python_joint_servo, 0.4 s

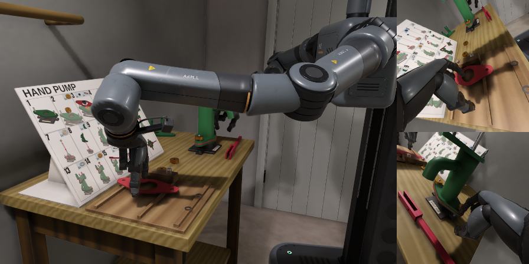R joints 41 72 -78 140 1 -56 91, 449 -74 56, 16 18 -97, 95 24 20, 19, tips 17 21 123, 25 68 125, 6 44 75, -13 40 67. L joints 44 54 -20 54 94 -91 -81, 610 429 46, 0 0 -100, -22 98 0, 49, tips 17 -2 124, 28 -91 125, 6 -44 75, -13 -40 67. Torso joints 552. Base. Camera 395 1017 326, 13 -96 -26, -99 -14 1
right.servo_j([0.709, 1.263, -1.369, 2.448, 0.024, -0.984, 1.594])
right.gripper.move(0.019)
right.move_thumb(0.017, 0.021, 0.123)
right.move_index(0.025, 0.068, 0.125)
right.move_middle(0.006, 0.044, 0.075)
right.move_ring(-0.013, 0.040, 0.067)
left.servo_j([0.764, 0.943, -0.347, 0.949, 1.635, -1.587, -1.415])
left.gripper.move(0.049)
left.move_thumb(0.017, -0.002, 0.124)
left.move_index(0.028, -0.091, 0.125)
left.move_middle(0.006, -0.044, 0.075)
left.move_ring(-0.013, -0.040, 0.067)
torso.move(0.552)
base.move(0.000, 0.000, 0.000)

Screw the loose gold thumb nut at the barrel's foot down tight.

right.servo_j([0.747, 1.215, -1.389, 2.425, 0.041, -1.011, 1.598])
right.gripper.move(0.022)
right.move_index(0.026, 0.075, 0.125)
right.move_ring(-0.013, 0.040, 0.066)
left.servo_j([0.771, 0.940, -0.350, 0.938, 1.633, -1.588, -1.419])
